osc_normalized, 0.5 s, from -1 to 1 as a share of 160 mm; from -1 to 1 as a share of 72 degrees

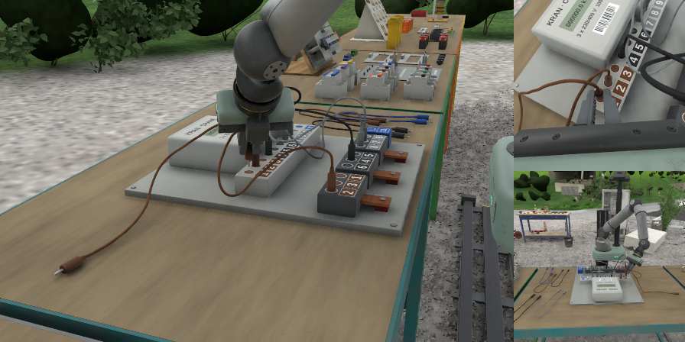R 518 128 896, 31 -54 -78, -87 -50 0, 11. Base. Camera 205 916 1170, 33 -88 -35, -94 -35 -1

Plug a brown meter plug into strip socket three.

[0.004, 0.001, -0.022, 0.000, -0.003, -0.001, 0.99, 0.000, 0.000, 0.000]
